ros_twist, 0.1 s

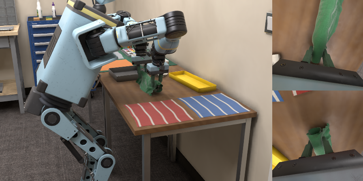R 400 -82 831, -2 17 -98, -100 -9 1, 32. L 384 93 830, 2 -17 -98, -100 -9 -1, 32. Base. Camera -181 -1614 1381, 27 90 -34, 96 -30 -1

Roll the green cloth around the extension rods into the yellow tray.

right_twist: {linear: {x: 0.035, y: 0.004, z: 0.052}, angular: {x: 0.00, y: 0.00, z: 0.00}}
right_gripper: {position: 0.029}
left_twist: {linear: {x: 0.034, y: -0.002, z: 0.053}, angular: {x: 0.00, y: 0.00, z: 0.00}}
left_gripper: {position: 0.029}
cmd_vel: {linear: {x: 0.000, y: 0.000}, angular: {z: 0.00}}
